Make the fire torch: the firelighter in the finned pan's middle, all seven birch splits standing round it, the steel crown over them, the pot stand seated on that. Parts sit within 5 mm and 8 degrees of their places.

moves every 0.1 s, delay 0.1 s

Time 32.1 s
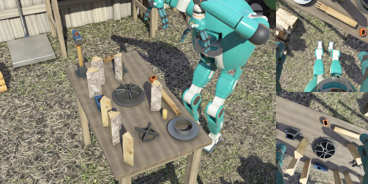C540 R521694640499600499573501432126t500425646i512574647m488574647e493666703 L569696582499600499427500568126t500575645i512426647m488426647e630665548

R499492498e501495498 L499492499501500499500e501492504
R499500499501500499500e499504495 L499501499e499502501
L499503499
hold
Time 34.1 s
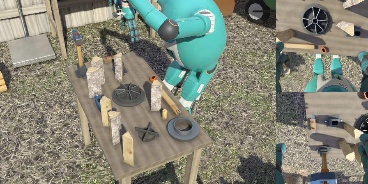C540 R462692681500600500542500409126t500425646i512574647m488574647e460665746 L484694609500600500458500591126t500575645i512426647m488426647e532663555

hold
hold
hold
hold
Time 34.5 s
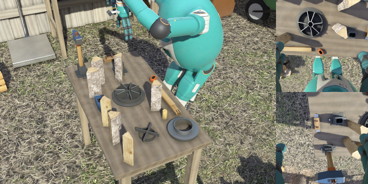C540 R459692684500600500540500408126t500425646i512574647m488574647e458665751 L480693611500600500460500592126t500575645i512426647m488426647e523663557

hold
hold
hold
hold
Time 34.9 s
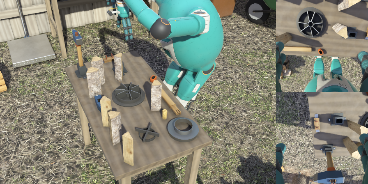C540 R459692684500600500540500408126t500425646i512574647m488574647e458665751 L479693611500600500460500592126t500575645i512426647m488426647e523663557

hold
hold
L499506490500498500500t500496500i500504500m500504500e508499493
L499513477500496500500t500488500i500512500m500512500e517497486
L499521462500493500500t500488500i500512500m500512500e528495479
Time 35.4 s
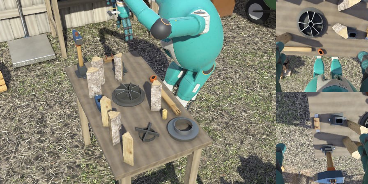C540 R459692684500600500540500408126t500425646i512574647m488574647e458665751 L479694610500600500459500591126t500574646i512427647m488427647e524663556

L498528451500491500500t500490500i500511500m500511500e531503476
L498532445500490500500t500493500i500511500m500511500e530513476
L499534445500490500500t500494500i500511500m500511500e528518478
L503534446500490500500t500494500i500511500m500511500e530515480
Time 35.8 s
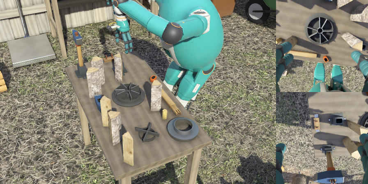C540 R459692684500600500540500408126t500425646i512574647m488574647e458665751 L479706590500600500448500585103t500561646i512441647m488441647e536665547

L508535448499489500500t500494500i500511500m500511500
L515537451499488500500t500493500i500511500m500511500
L522538455500488500500t500492500i500509500m500509500
L531539461500488500500t500491500i500504500m500504500
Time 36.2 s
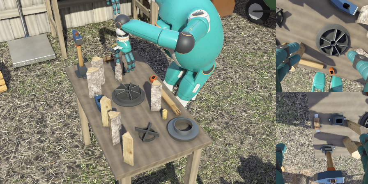C540 R459692684500600500540500408126t500425646i512574647m488574647e458665751 L482721568500600500435500576083t500554646i512454647m488454647e550671539

L539539468499488500500t500491500i500503500m500503500
L545538475499488500500t500495500i500500499m500500499
L549536481500489500500t500495499i500508499m500508499
L552534487500489500500t500500499i500501500m500501500
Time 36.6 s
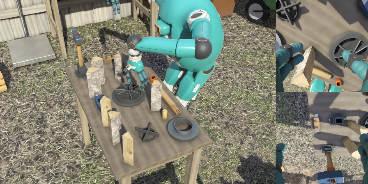C540 R459692684500600500540500408126t500425646i512574647m488574647e458665751 L497738553500600500422500562068t500544646i512459647m488459647e569675534

L554533492500489500500t500495499i500504500m500504500
L555532494500490500500t500498500i500498500m500498500
L552530495500491500500
L541523496500493500500i500498500m500498500
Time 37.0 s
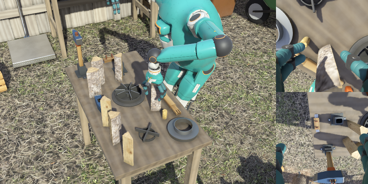C540 R459692684500600500540500408126t500425646i512574647m488574647e458665751 L520753549500600500413500549061t500541645i512463646m488463646e590671535

L528516497500495500500
L515508499
hold
L500500500
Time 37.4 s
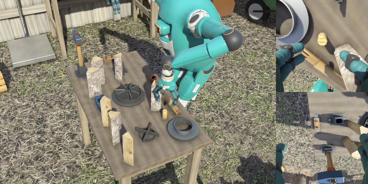C540 R459692684500600500540500408126t500425646i512574647m488574647e458665751 L533760547499600500409500542063t500541645i512461646m488461646e599667538

hold
hold
hold
L498508499t500495500i500505500m500505500
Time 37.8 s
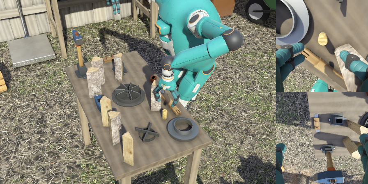C540 R459692684500600500540500408126t500425646i512574647m488574647e458665751 L533760547500600500409500542063t500541645i512461646m488461646e599667538

L497518499
L497527498t500495500
L497530498t500495500i500505500m500505500
L499527500i500503500m500503500
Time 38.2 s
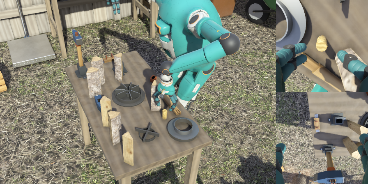C540 R459692684500600500540500408126t500425646i512574647m488574647e458665751 L532769547500600500409500542054t500536645i512465646m488465646e595670536

L500521500t500485497i500511498m500511498
L500511500t500496500i500503500m500503500
Lt500487497i500510498m500510498
Lt500506501i500497501m500497501
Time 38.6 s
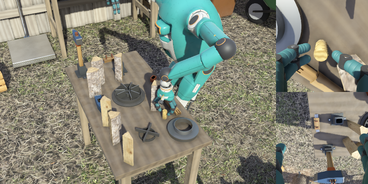C540 R459692684500600500540500408126t500425646i512574647m488574647e458665751 L532776547500600500409500542038t500527644i512472646m488472646e592675534

Lt500506501
hold
Lt500497501i500504501m500504501
Lt500496500i500505500m500505500
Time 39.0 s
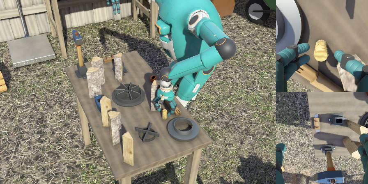C540 R459692684500600500540500408126t500425646i512574647m488574647e458665751 L532776547500600500409500542044t500531645i512470646m488470646e592675534

Lt500495500
Lt500495500i500505500m500505500
Lt500495500i500505500m500505500
Lt500495500i500505500m500505500
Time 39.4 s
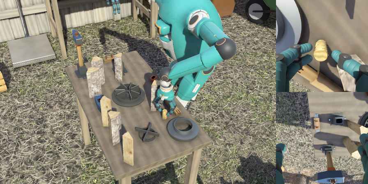C540 R459692684500600500540500408126t500425646i512574647m488574647e458665751 L532776547500600500409500542032t500525645i512476647m488476647e592675534

Lt500495500i500505500m500505500
Lt500495500i500505500m500505500
Lt500495500i500505500m500505500
Lt500495500i500505500m500505500
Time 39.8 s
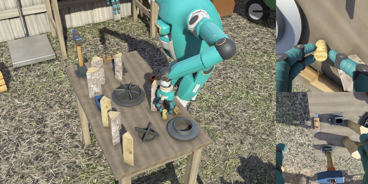C540 R459692684500600500540500408126t500425646i512574647m488574647e458665751 L532776547500600500409500542021t500519645i512482647m488482647e592675534

Lt500499500i500501500m500501500
Lt500496499i500503499m500503499
Lt500492496i500506497m500506497
Lt500489496i500508497m500508497
L500499500t500489496
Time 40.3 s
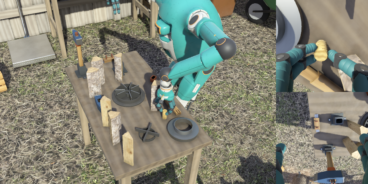C540 R459692684500600500540500408126t500425646i512574647m488574647e458665751 L532776547500600500409500542018t500518646i512483647m488483647e592675534

L500492500i500508497m500508497
L499482500
L499469500
L500461500
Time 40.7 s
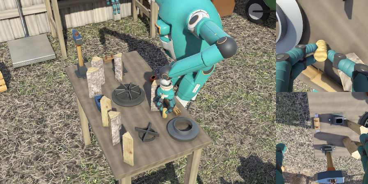C540 R459692684500600500540500408126t500425646i512574647m488574647e458665751 L532772547500600500409500542016t500517645i512484646m488484646e593673535

L500463500
L500473500
L499486500
hold
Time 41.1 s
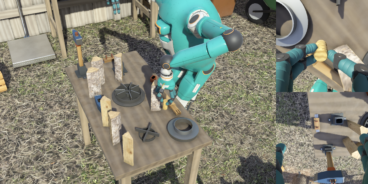C540 R459692684500600500540500408126t500425646i512574647m488574647e458665751 L532758547500600500409500542016t500517645i512484646m488484646e598666538

L500500500
L500500500
L498500500
L488498502
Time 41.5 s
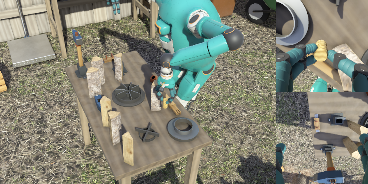C540 R459692684500600500540500408126t500425646i512574647m488574647e458665751 L532757547500600500409500542016t500517645i512484646m488484646e599666538

L475496504
L459493506500499499500
L446492508e452524488
L438492509499500500500e445521492
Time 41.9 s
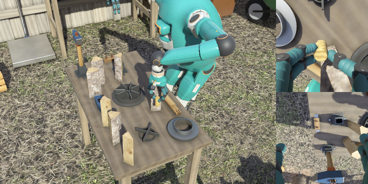C540 R459692684500600500540500408126t500425646i512574647m488574647e458665751 L519754549501600500409500542016t500517645i512484646m488484646e591671535

L438493512
L448497527
L458498542
L470500554
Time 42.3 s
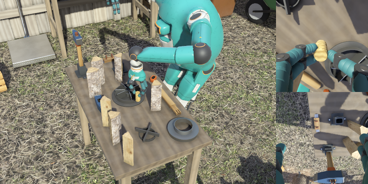C540 R459692684500600500540500408126t500425646i512574647m488574647e458665751 L494752558501600500409501542016t500517645i512484646m488484646e566681533

L479500560499500501500
L486500562e459508514
L489500559e460506517
L492500547
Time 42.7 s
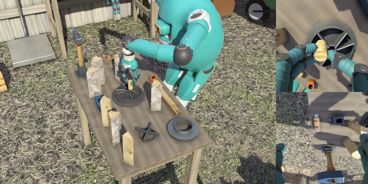C540 R459692684500600500540500408126t500425646i512574647m488574647e458665751 L486752583500600498409501542016t500517645i512484646m488484646e547686538

L495500533
L498501517
hold
hold
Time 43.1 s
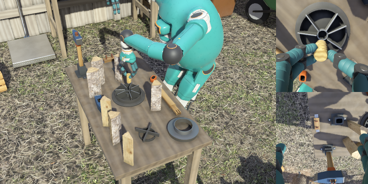C540 R459692684500600500540500408126t500425646i512574647m488574647e458665751 L484752595500600498409501542016t500517645i512484646m488484646e537688544

hold
L498514497
L496528496
L498532497501500501500
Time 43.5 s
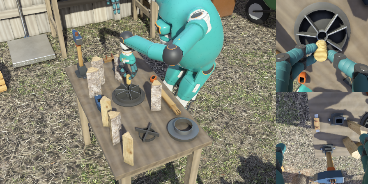C540 R459692684500600500540500408126t500425646i512574647m488574647e458665751 L483756595500600498409501542016t500517645i512484646m488484646e537689544

L499526499
L500521500
L500518500
L500515500
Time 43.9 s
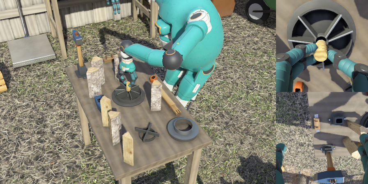C540 R459692684500600500540500408126t500425646i512574647m488574647e458665751 L483767594499600499409500542016t500517645i512484646m488484646e537696544

L501514500
L500513500
L500511500
L500507500
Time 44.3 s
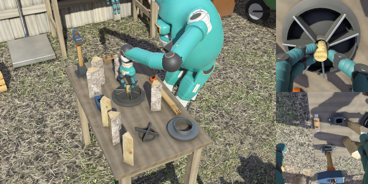C540 R459692684500600500540500408126t500425646i512574647m488574647e458665751 L483773594499600499409500542016t500517645i512484646m488484646e537699545

L500504500499500500500
hold
hold
hold
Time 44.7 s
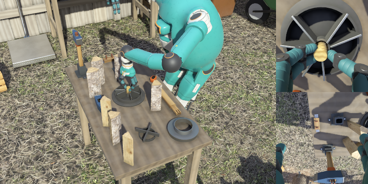C540 R459692684500600500540500408126t500425646i512574647m488574647e458665751 L483774594499600498409500542016t500517645i512484646m488484646e536700545

Lt500495498i500504499m500504499
Lt500501500i500501500m500501500
Lt500502500i500499500m500499500
L500500500t500503500i500497500m500497500
Lt500503500i500496500m500496500
Lt500508500i500491500m500491500
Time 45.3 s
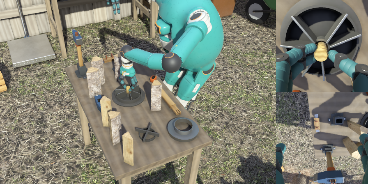C540 R459692684500600500540500408126t500425646i512574647m488574647e458665751 L483774594499600498409500542020t500519645i512482646m488482646e536700545

Lt500515500i500484500m500484500
Lt500519500i500482500m500481500
Li500486500
Li500491500m500492500
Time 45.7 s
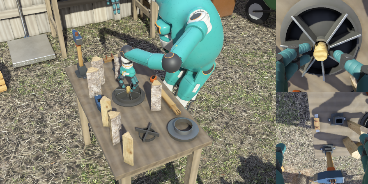C540 R459692684500600500540500408126t500425646i512574647m488574647e458665751 L483774594499600498409500542047t500532646i512469647m488469647e537700545

Li500494500
Li500495500
Li500495500
hold
L500494501
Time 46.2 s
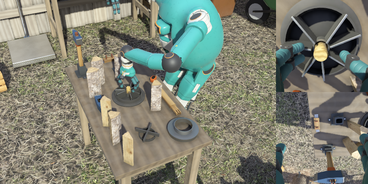C540 R459692684500600500540500408126t500425646i512574647m488574647e458665751 L483774594499600498409500542063t500541645i512461646m488461647e537700545

L499483501
L494467503500501500500i500499500e495480500
L487453508500503500500i500502500
L480444512500505500500
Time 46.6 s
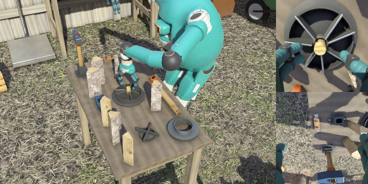C540 R459692684500600500540500408126t500425646i512574647m488574647e458665751 L482767595499600499409500542064t500541645i512458646m488461647e536696545

L476443515500507499500
L470447520501510499500
L464455524501514499500i500501500
L457466528500519500500
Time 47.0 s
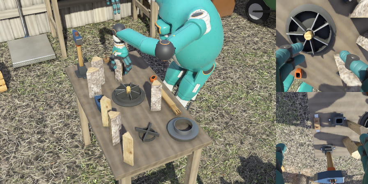C540 R459692684500600500540500408126t500425646i512574647m488574647e458665751 L472743601500600499414500552063t500541645i512460646m488461647e526685551

L452478532500523500500
L450488534500525500500
L449495535500526500500
L456499530500524501500
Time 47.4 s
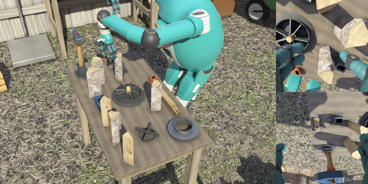C540 R459692684500600500540500408126t500425646i512574647m488574647e458665751 L452732615501600500436500576063t500541645i512460646m488461647e510681569

L467501522500518501500
L479501512500511501500
L491501505
L498500501500501501500
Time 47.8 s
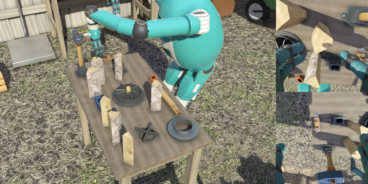C540 R459692684500600500540500408126t500425646i512574647m488574647e458665751 L438732625501600500459500591063t500541645i512460646m488461647e501680587

hold
hold
L500510498t500498500i500502500m500502500
L501519498500501500500t500494500i500504500m500505500
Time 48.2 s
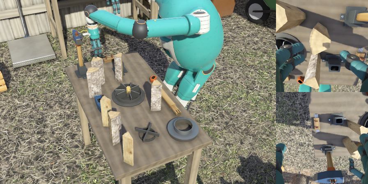C540 R459692684500600500540500408126t500425646i512574647m488574647e458665751 L437731625500600500460500592063t500541645i512460646m488461647e501680588

L501527498t500498500i500502500m500502500
L500530498500501501500t500494499i500505499m500505499
L500528499t500502500i500500501m500499500
L501521500t500502500i500499500
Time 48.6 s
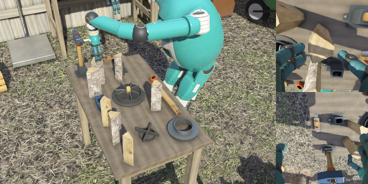C540 R459692684500600500540500408126t500425646i512574647m488574647e458665751 L437742625500600500461500592057t500537645i512463646m488464647e501685586

L500511501
L500504500i500499500m500498500
hold
hold
